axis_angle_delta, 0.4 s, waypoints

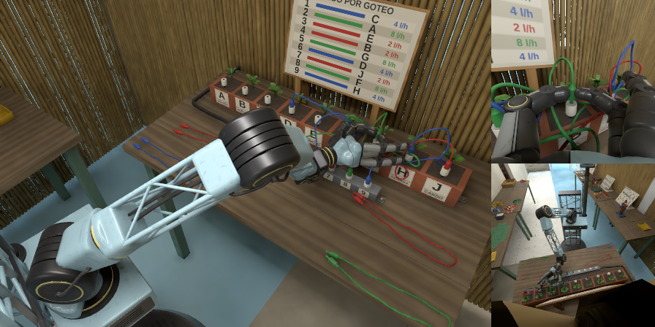R 968 -167 148, 97 -26 2, -26 -97 0, 5, tips 0 -17 158, 30 95 176, 0 12 161, -30 95 176. Base. Camera 120 -594 953, 42 56 -72, 76 -65 -6

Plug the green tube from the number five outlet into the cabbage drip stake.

position: 0.0 0.0 -1.2; rotation: -0.23 0.90 -0.37 0.5; gripper: 0.0; thumb: 0.0 1.9 -1.2; index: 0.0 0.1 0.0; middle: 0.0 -2.8 -2.0; ring: 0.0 0.0 0.0
base: 0.0 0.0 0.0
